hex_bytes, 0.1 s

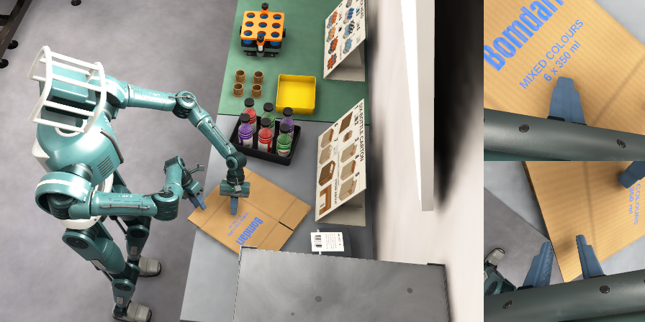R -200 1824 1109, 39 87 -30, 70 -49 -52, 32. L -66 1825 1083, -6 84 -53, -99 1 13, 0. Base. Camera 2703, -2 81 59, 100 2 0

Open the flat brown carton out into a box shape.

8028397C7774804800B658008008007F88007F4FF6800800800
